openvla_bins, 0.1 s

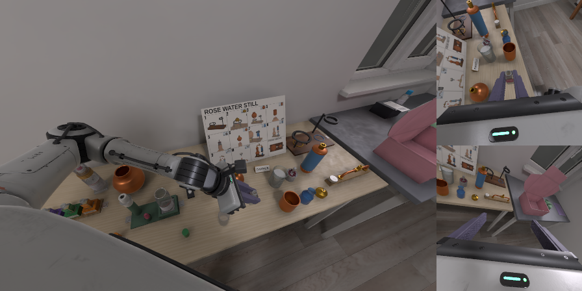R 573 200 203, 27 -18 95, 91 -27 -31, 128. L 116 165 475, 66 41 63, 21 70 -68, 21. Base. Head 20 46. Camera 1341, 0 -70 -72

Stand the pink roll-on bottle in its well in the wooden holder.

128 128 128 128 128 128 255 128 128 128 128 128 128 0 128 128 128 128 128
